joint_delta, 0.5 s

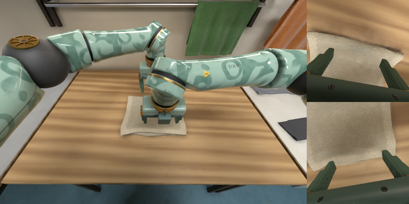R joints 112 19 -92 118 -135 109 63, 470 -27 78, 21 1 -98, 2 -100 0, 98. L joints 115 1 -100 58 -110 102 25, 627 -7 75, -1 -1 -100, 0 -100 1, 97. Torso joints 149. Base. Head 0 48. Camera 238 0 427, 67 0 -74, 0 -100 0

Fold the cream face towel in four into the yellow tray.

R451480464484453467530500 L452482491480485458521500 B500500500
